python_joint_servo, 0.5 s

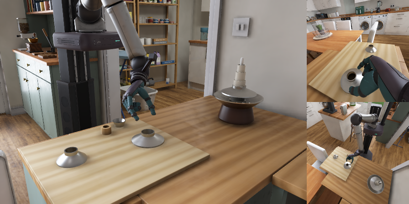R joints 29 72 23 102 47 -62 32, 571 -198 91, 66 -10 -74, -16 -99 0, 39, tips 15 9 125, 15 83 126, 6 44 74, -10 40 66, -22 39 60. Torso joints 863. Camera 1086 -808 393, -59 75 -31, 79 62 0
arm.servo_j([0.513, 1.251, 0.395, 1.784, 0.824, -1.088, 0.555])
arm.gripper.move(0.039)
arm.move_thumb(0.015, 0.009, 0.125)
arm.move_index(0.015, 0.083, 0.126)
arm.move_middle(0.006, 0.044, 0.074)
arm.move_ring(-0.010, 0.040, 0.066)
arm.move_little(-0.022, 0.039, 0.060)
torso.move(0.863)

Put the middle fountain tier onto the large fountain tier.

arm.servo_j([0.533, 1.281, 0.374, 1.745, 0.813, -1.069, 0.560])
arm.move_index(0.015, 0.084, 0.126)
arm.move_middle(0.005, 0.044, 0.074)
arm.move_ring(-0.010, 0.041, 0.066)
arm.move_little(-0.021, 0.039, 0.060)
